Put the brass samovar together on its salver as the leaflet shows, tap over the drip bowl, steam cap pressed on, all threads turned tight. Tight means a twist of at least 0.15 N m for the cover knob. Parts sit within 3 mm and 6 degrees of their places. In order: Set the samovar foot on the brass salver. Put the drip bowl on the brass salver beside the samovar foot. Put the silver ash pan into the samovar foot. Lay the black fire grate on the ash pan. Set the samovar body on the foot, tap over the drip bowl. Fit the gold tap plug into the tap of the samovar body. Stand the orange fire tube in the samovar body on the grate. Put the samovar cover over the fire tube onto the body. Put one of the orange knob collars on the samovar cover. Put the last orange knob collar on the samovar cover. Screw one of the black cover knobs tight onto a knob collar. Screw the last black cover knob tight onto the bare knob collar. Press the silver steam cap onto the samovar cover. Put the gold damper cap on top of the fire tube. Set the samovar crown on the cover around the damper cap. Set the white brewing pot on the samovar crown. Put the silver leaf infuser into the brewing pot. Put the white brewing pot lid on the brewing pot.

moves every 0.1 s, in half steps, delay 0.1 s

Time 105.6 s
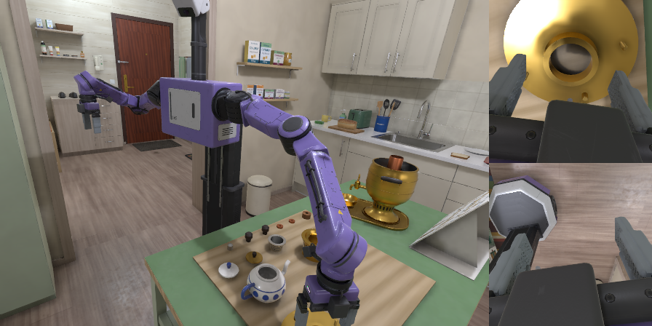C520 R327577545500600500423500563094e357554617 L550631352500600500401500486094e539541427

L500514502
L498526504
L498538504
L498540502
L500536500
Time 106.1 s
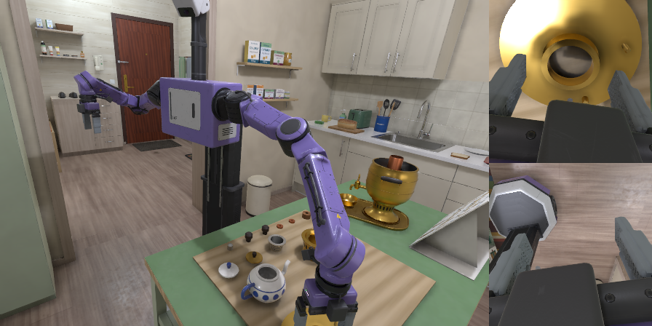C520 R327577545500600500423500563094e357554617 L550635352500600500401500486094e536543426

L500526500
hold
hold
hold
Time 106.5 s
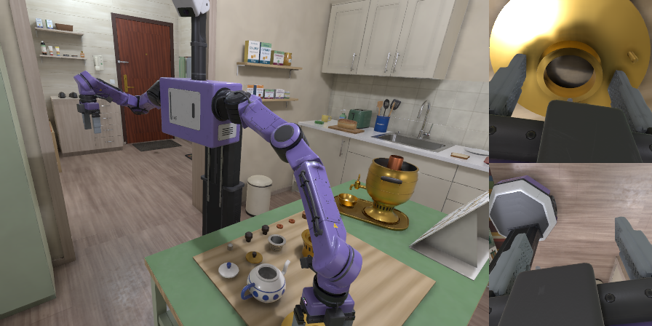C520 R327577545500600500423500563094e357554617 L550639352500600500401500486094e534546425

L500500500500500500460
L500500500500500500460
L500500500500500500476
hold
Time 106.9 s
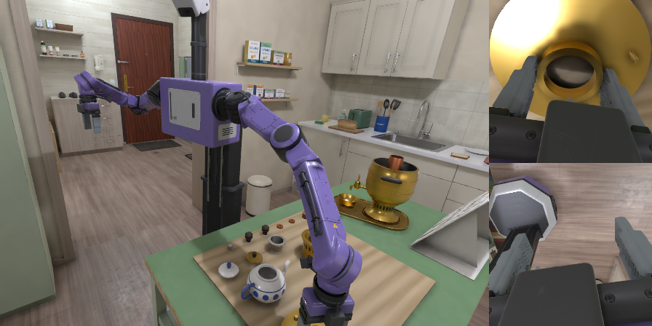C520 R327577545500600500423500563094e357554617 L550639352500600500401500486071e534546425

L500498500
L500486500
L498466500
L492434499500504500500
L480408501500510500500
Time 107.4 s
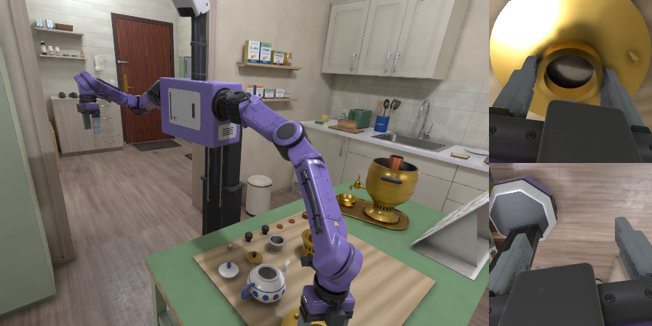C520 R327577544500600500423500563094e357554616 L550635352500600500401500487071e537542426

L468386500500522500500
L460376499500530502500
L454372497500536502500
L454374497500538500500
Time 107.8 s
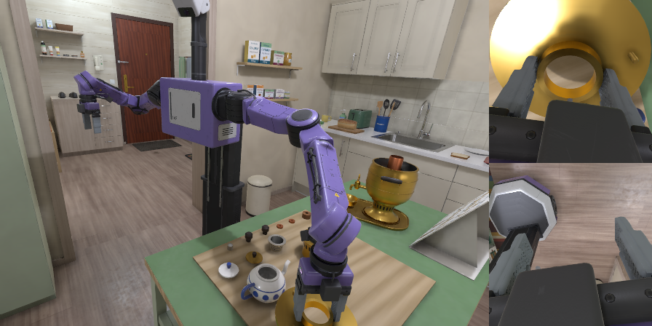C520 R327577545500600500423500563094e357554617 L544615352500600500400500502071e546534432

L452374495500538500500
L452374497502538500500
L452372497502538500500
L452372497500538500500
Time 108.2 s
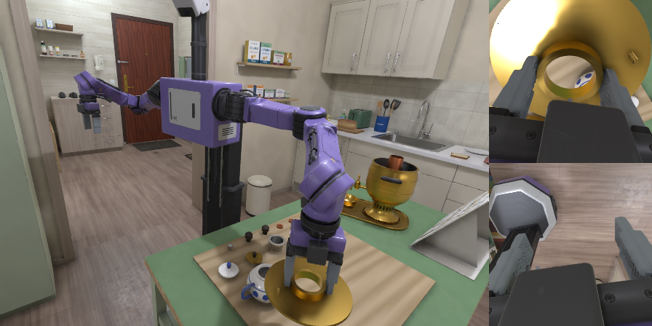C520 R327577545500600500423500563094e357554616 L536594351500600500403500524071e548532434

L452374497500538500500
L452376497500538500500
L456386497502534500500
L460400497500528500500
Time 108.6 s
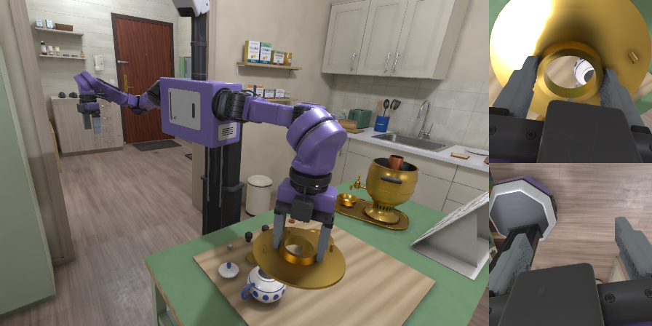C520 R327577545500600500423500563094e357554616 L528574351500600500411500545071e546529432

L472426498500518500500
L480450499e487494487
L490472499e493500491
Le494502496
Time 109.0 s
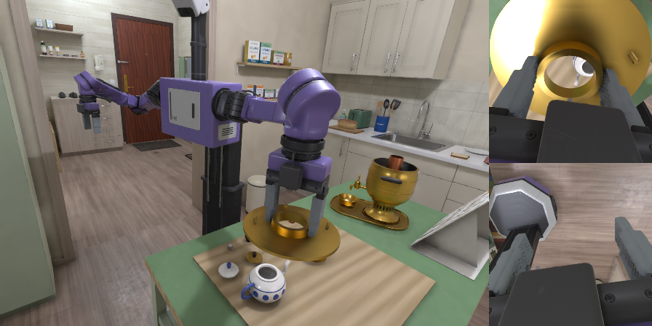C520 R327577545500600500423500563094e357554616 L524564350500600500414500552071e543528430

hold
hold
L500498502500502500500
hold
hold
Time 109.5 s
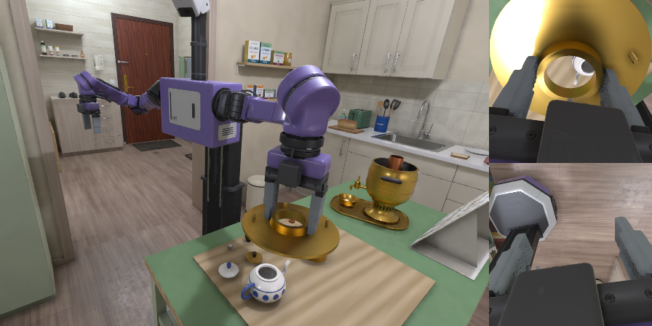C520 R327577545500600500423500563094e357554616 L524563350500600500415500552071e543528430

B500500499
B500500489
B500500472
L494496500 B500500453
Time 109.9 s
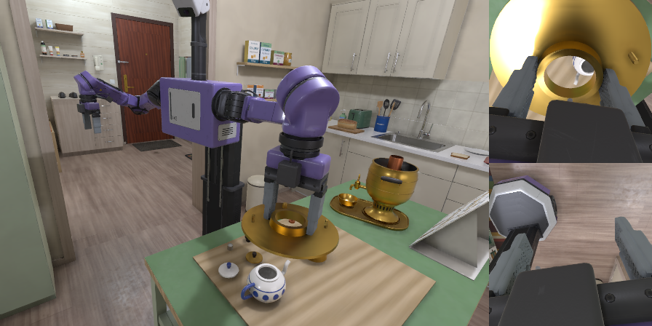C520 R327577547500600500424500565094e359554620 L521564349500600500416500554071e540528427

R498502506 L492494501500500500500 B500500441
L492494501 B500500438
B500500444
B500500458
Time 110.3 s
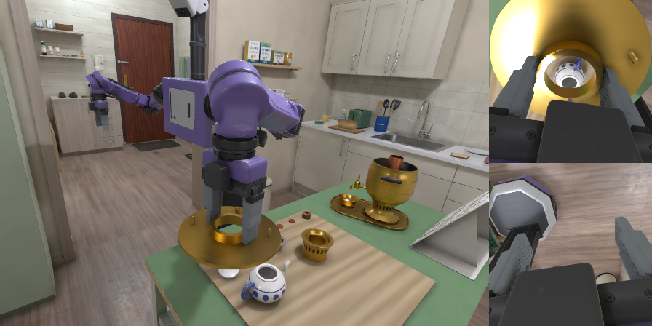C520 R330577569500600500435500576094e375554636 L489563342500600500425500567071e520528416

B500500477
R502498498 L506498500 B494500494
R500498496 L506498500 B482500502
B472500502
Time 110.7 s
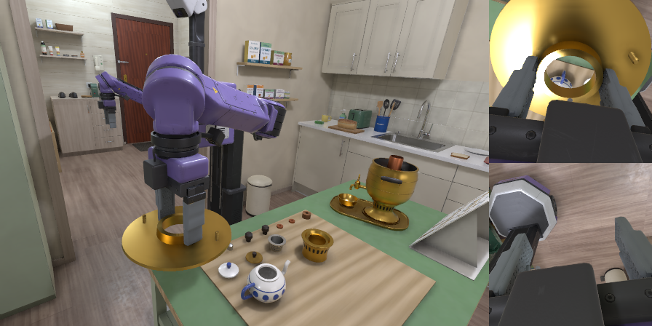C520 R333577577500600500440500580094e380554641 L478564341500600500429500571071e517528415

B472500500
B483500501
B494500504
B500500511
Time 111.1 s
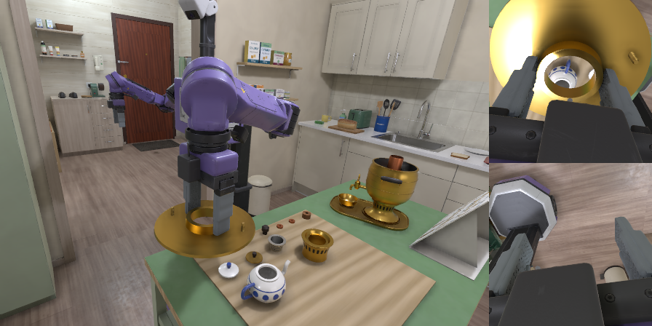C520 R342576584499600499439500580094e386554645 L489562349499600499429500571071e524528420

B501500519
L502500498 B501500529
R508496505 B500500537
B500500545
